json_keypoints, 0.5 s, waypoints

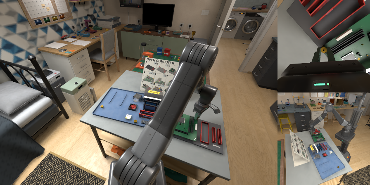R 452 -424 49, 0 0 -100, -56 83 0, 20. Base. Camera -84 -5 744, 76 -2 -65, -3 -100 0
{"arm": {"points": [452.5, -424.7, 169.4, 463.4, -441.2, 49.4, 440.8, -407.7, 49.5]}, "base": [0.0, 0.0, 0.000]}

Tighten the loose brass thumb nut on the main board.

{"arm": {"points": [451.6, -424.4, 169.4, 448.6, -433.7, 49.4, 455.2, -414.8, 49.4]}, "base": [0.2, 0.2, 0.000]}
